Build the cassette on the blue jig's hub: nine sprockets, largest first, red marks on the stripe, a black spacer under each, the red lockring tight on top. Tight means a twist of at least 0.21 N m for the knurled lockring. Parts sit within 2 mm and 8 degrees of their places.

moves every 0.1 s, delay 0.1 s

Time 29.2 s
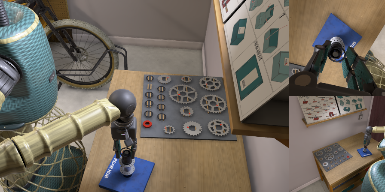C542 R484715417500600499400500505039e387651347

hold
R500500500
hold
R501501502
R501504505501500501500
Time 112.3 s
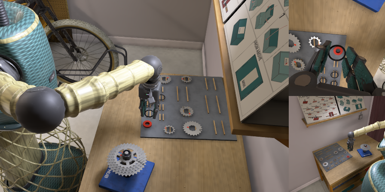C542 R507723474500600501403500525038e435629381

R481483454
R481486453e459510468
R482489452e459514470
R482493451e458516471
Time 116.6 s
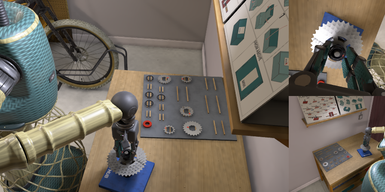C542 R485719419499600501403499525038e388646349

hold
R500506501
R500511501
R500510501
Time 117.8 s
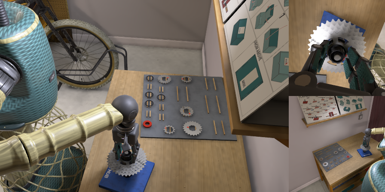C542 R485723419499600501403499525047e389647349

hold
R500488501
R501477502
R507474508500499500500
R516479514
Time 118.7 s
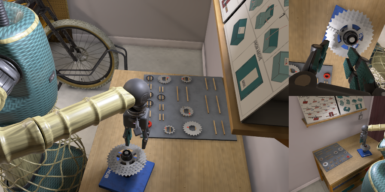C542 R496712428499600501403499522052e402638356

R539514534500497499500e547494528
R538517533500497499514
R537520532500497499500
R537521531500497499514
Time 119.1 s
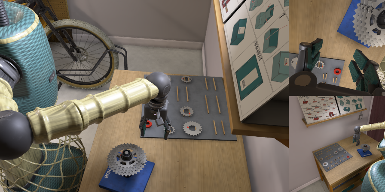C542 R513718442499600500402499518082e423634368

R537523531500497499500
R536525530500497499500
R535527530501497499500
R535527529501497499500
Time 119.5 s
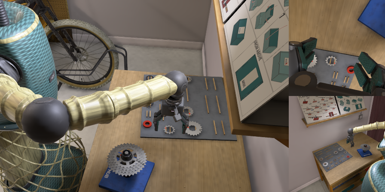C542 R529728456498600500401498513096e441637382

R535527529500496499500
R534527529500496499500
R534528529500497499500
R532528527500498499500
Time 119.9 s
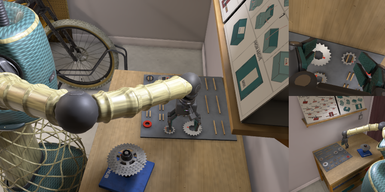C542 R544739468498600500400498508096e457644396

R525524521500498499500
R517518513500498498500
R509509506
hold
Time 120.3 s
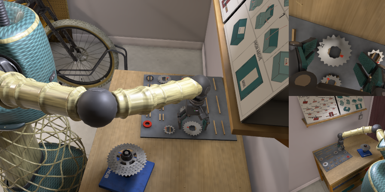C542 R556750478498600500400498505096e467652408

hold
R499500499500500500500
hold
R500504500
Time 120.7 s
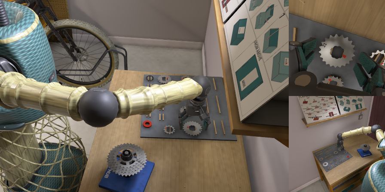C542 R556750478499600500400499504096e468652408

R499507500
R499507500
R500506499
hold
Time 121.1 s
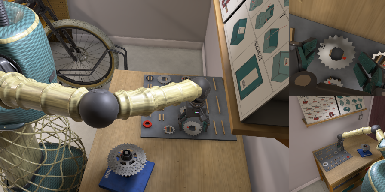C542 R556753478499600500400499504096e468653408

hold
R500500501500500500483
hold
hold
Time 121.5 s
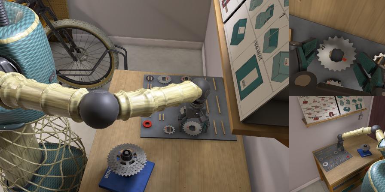C542 R556753478499600501400499505091e468654408

hold
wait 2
R499500500500500500490
R499498499
R497488498
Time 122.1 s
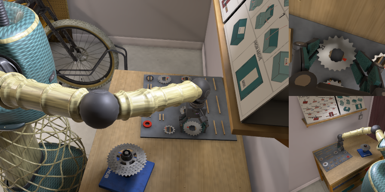C542 R556753478499600501400499504086e468654408

R493476495
R483467487
R473464478
R467467472500501501500
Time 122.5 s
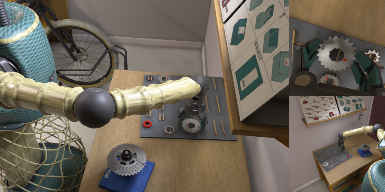C542 R552745475500600500400500505086e464648404

R464472470
R464474470
R463474469
R463475469
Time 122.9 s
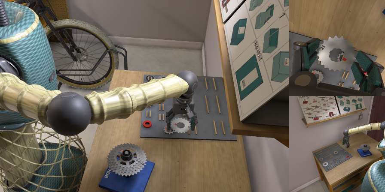C542 R538732463500600501400500505086e449640388

R462476468
R462477468500501501500
R461479468
R460482467
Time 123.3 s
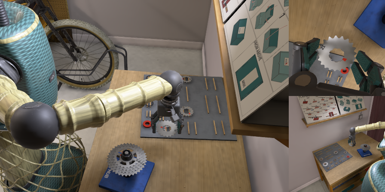C542 R521721449500600501400500506086e431635374

R460485466
R459490466
R459495465
R459501465e453520472
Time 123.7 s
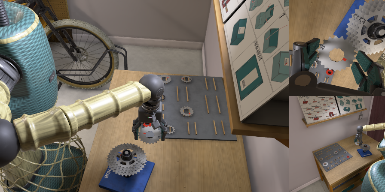C542 R504715434500600501400500506086e411637361

R460505467499501501500
R468506473
R477507482
R489507491
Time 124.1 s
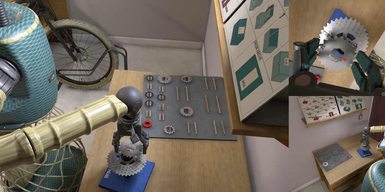C542 R487716421500600501400500507086e391645350

R497506497
hold
hold
hold
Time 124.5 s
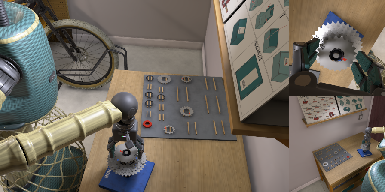C542 R485719418499600500400499507086e388648348

hold
R500502502
R500504503
R500503502
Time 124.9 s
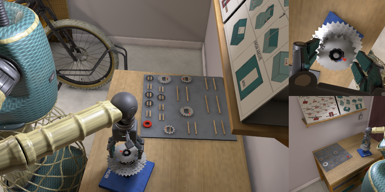C542 R484719418499600500400499507086e388648348

R501501500
R501500501
R500500502
hold
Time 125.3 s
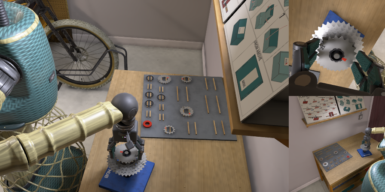C542 R485720419499600500400499507086e389648349

R499501501
hold
hold
hold
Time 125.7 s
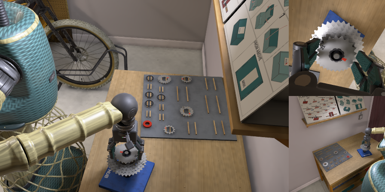C542 R484720419499600500400499507086e389648348

R500505501
R500510501
R500509501
R500505501
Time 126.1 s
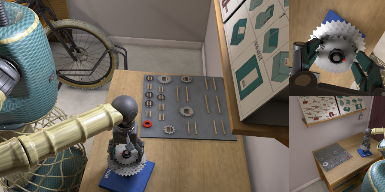C542 R485723419499600500400499507086e389648348

R500502501
hold
hold
R500500501500500500510
R500500501500500500509
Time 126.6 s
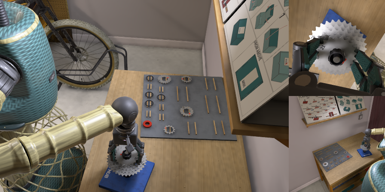C542 R485724419499600500400499507086e389649348

hold
hold
hold
hold
R499487501
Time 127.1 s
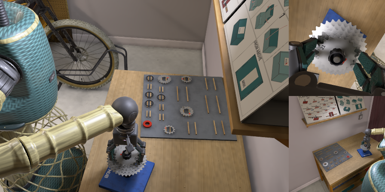C542 R485724419499600500400499507095e390649348

R500475502
R501471507
R503475516
R507484530
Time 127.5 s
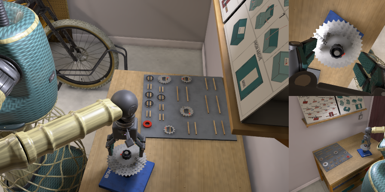C542 R485716420499600500400499507095e389646349

R511494543500500500485e532482516
R512501550
R511507551501499500500
R511511551
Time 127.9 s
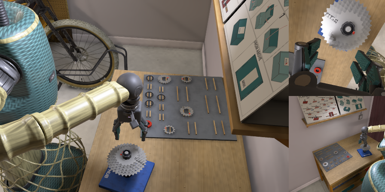C542 R488712434499600500400499507083e402638356

R511513550501500500484
R512515550
R511518549500500500480
R511519548500499499500
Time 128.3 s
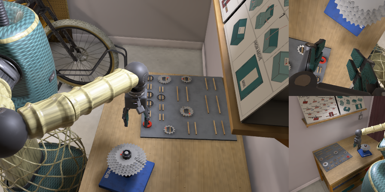C542 R494718458499600500400499506064e420631368

R511520548501499499500e539501530
R511520547
R511522547
R511522547
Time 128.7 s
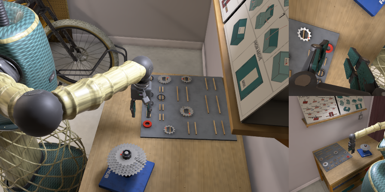C542 R498726478499600500400499505049e438630383

R511522547
R510522546
R511523546
R511524545501499499500
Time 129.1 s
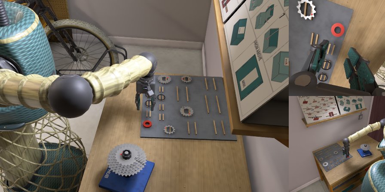C542 R503736499499600500400499506049e454632400

R510524543
R508521533
R505516522
R503508511
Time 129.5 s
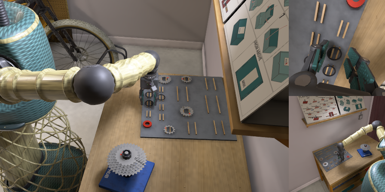C542 R507746516499600500400499505049e466637416

hold
R500500500
hold
hold
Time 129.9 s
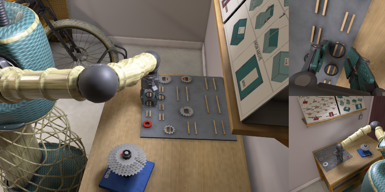C542 R508748519499600501400499505049e468638419

hold
hold
R500500499
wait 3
R499503500
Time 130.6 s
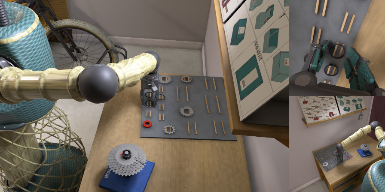C542 R508748519500600501400499505049e468638418

R498506500499500501500
R499507500
R500506500
R500504500
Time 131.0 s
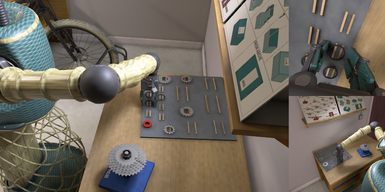C542 R508751519498600500400498505049e468639419

hold
hold
R500499501500500499483
hold
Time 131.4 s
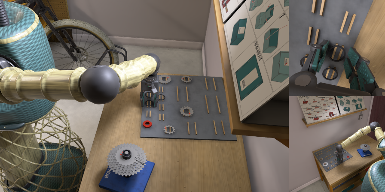C542 R508751519499600500400499505049e469639419

R500500500500500500500
R500500500
hold
hold
R499488497500500500490
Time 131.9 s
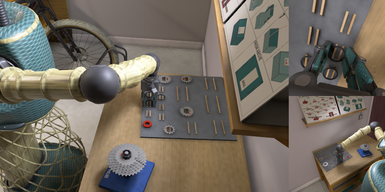C542 R508751519499600500400499505038e469639419

R498476491
R495468478
R491469466
R490472458
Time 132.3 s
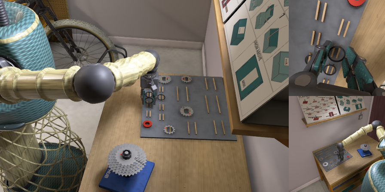C542 R507743514500600500400500505038e464635414

R489476454
R489477453e467496457
R490478453
R489479452
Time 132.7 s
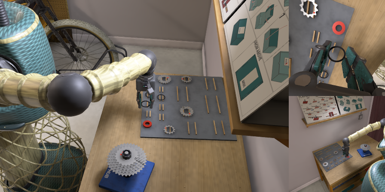C542 R503732497500600501400500505038e450630395

R489479452
R489479452
R490480453
R489481452
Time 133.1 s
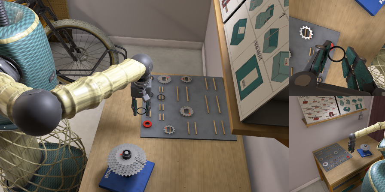C542 R497722474500600501400500505038e433630379

R489483450
R489486449
R488489449
R488493449e460518472
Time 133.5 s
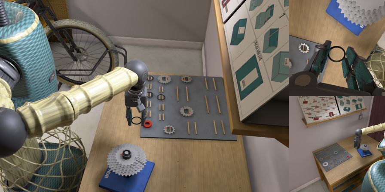C542 R493714453500600501400500504038e415632365

R488497448e461521474
R489501448e462522477
R489504451
R491507462
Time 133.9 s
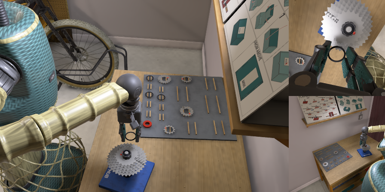C542 R487713431500600501400500504038e397641353

R494508473
R498507487499500501500
R500505496
R500503500
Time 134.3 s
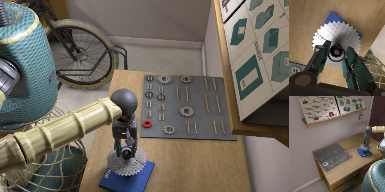C542 R485716418499600501400499504038e388647348

hold
hold
hold
hold
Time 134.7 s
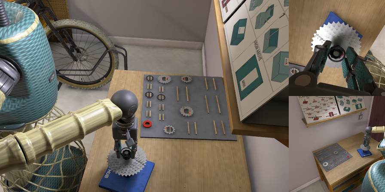C542 R484717418499600500400499504038e388647348

hold
R500500501
hold
R500499502
R500499501
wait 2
R500503501
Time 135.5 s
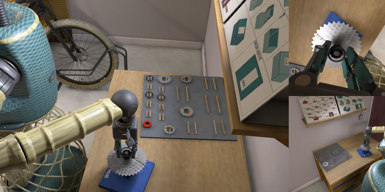C542 R485716418499600500400499504038e388647349

R500505501
R500504500
R501501499
R501500501
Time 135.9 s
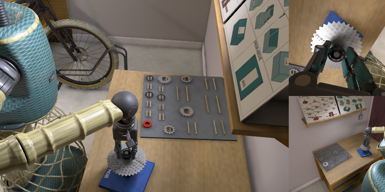C542 R485718418499600500400499504038e388647348

R501500502
R500501501
hold
R499500501
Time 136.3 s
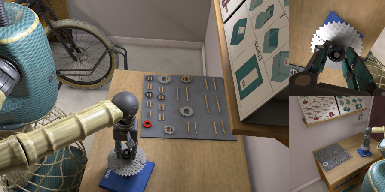C542 R485718418499600500400499504038e389647349

hold
hold
R500503501
R500507501
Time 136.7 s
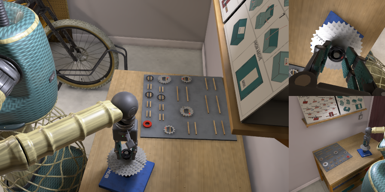C542 R485719418499600500400499504038e388648348

R500507501
R500505501
hold
hold
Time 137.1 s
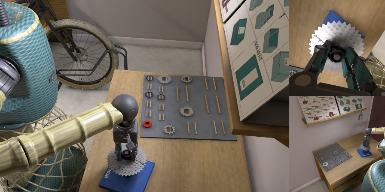C542 R485721418499600500400499504038e389648348

hold
R500500501500500500510
hold
hold
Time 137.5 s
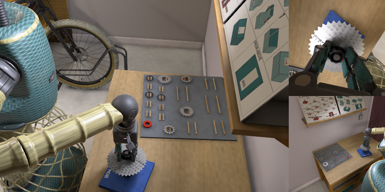C542 R485721418499600500400499504041e389648348

hold
hold
hold
R500487501
R501476504500501500500
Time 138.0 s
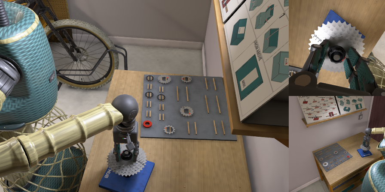C542 R485721418499600500400499504048e389648348

R504475516500506500500
R509482530500512500500
R513492543500519500500
R515500551500524499511e540478523
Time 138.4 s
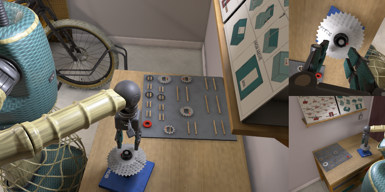C542 R488712427499600501402499517048e393642352

R515506553500528499500
R516509553501531499500
R516510553501533499500
R516511554501534500500
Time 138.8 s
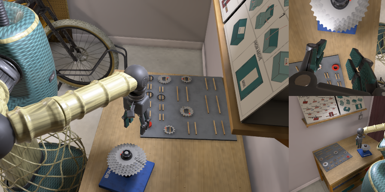C542 R494715450500600500418500557059e411632363

R515512554501534500500
R515513552501533499512
R515513552501534499500
R516513553501534499500
